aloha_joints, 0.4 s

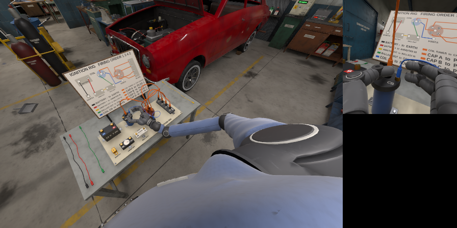R joints 33 36 -81 96 38 -2 125, 808 16 985, 81 57 9, 56 -82 13, 23, tips 0 -23 158, 15 22 160, -15 22 160. Torso joints 914. Base. Camera 125 -37 1722, 55 -26 -79, -43 -90 0
[0.569, 0.630, -1.418, 1.681, 0.672, -0.041, 2.190, 0.15, 0.000, -0.023, 0.158, 0.015, 0.022, 0.160, -0.015, 0.022, 0.160, 0.914, 0.000, 0.000, 0.000]

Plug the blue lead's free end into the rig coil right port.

[0.635, 0.749, -1.461, 1.931, 0.518, -0.359, 2.131, 0.15, 0.000, -0.024, 0.159, 0.015, 0.022, 0.160, -0.015, 0.023, 0.160, 0.914, 0.000, 0.000, 0.001]
